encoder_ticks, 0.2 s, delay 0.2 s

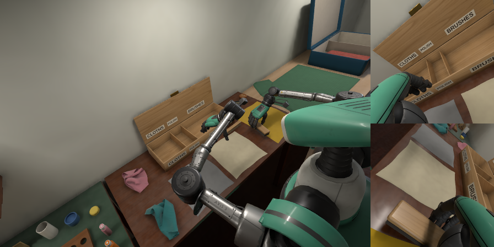R joints 24 80 -25 88 -63 71 103, 439 -417 857, 1 0 -100, 33 95 0, 36, tips 16 23 124, 21 73 125, 4 74 125, -12 73 121, -28 72 109. L joints 99 13 -78 99 56 -97 80, 492 -74 1038, 0 0 -100, -100 0 0, 96, tips 15 12 123, 21 -106 124, 4 -106 125, -13 -107 122, -28 -104 102. Torso joints 237. Base. Camera 72 438 1692, 60 -47 -65, -71 -69 -15
2326,2956,1769,3054,1329,2851,3217,36,16,23,124,21,73,125,4,74,125,-12,73,121,-28,72,109,3173,2198,1155,3179,2685,942,2964,96,15,12,123,21,-106,124,4,-106,125,-13,-107,122,-28,-104,102,237,0,0,2048

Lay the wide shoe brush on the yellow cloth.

2222,3090,1756,3084,1461,2671,3270,21,15,36,121,21,64,123,4,72,124,-12,71,121,-28,72,109,3173,2198,1155,3179,2685,942,2964,96,15,12,123,21,-106,124,4,-106,125,-13,-107,122,-28,-104,102,237,0,0,2048
